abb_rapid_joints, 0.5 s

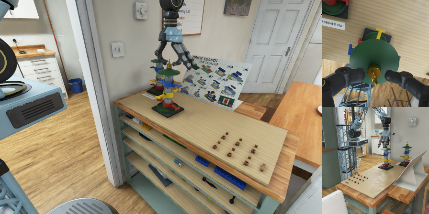R joints 14 28 -17 102 10 51 63, 640 -298 283, 0 0 -100, -14 -99 0, 35, tips 0 -31 158, 30 123 158, 0 27 160, -30 124 158. Torso joints 634. Camera -103 -609 471, 79 38 -48, 44 -90 1
MoveAbsJ [14.0,28.2,-17.1,102.0,10.0,51.2,62.7], vmax, fine, tool0;
g_MoveTo 34.8;
Set_thumb [0.0,-30.7,158.2];
Set_index [30.3,123.3,158.3];
Set_middle [0.0,27.3,159.9];
Set_ring [-30.3,124.0,157.6];
Set_torso [634.4];

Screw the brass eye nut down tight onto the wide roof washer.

MoveAbsJ [13.9,27.8,-17.1,101.7,9.8,51.8,62.7], vmax, fine, tool0;
g_MoveTo 32.5;
Set_thumb [0.0,-28.8,158.4];
Set_index [30.3,125.3,156.3];
Set_middle [0.0,26.9,159.8];
Set_ring [-30.3,124.7,156.7];
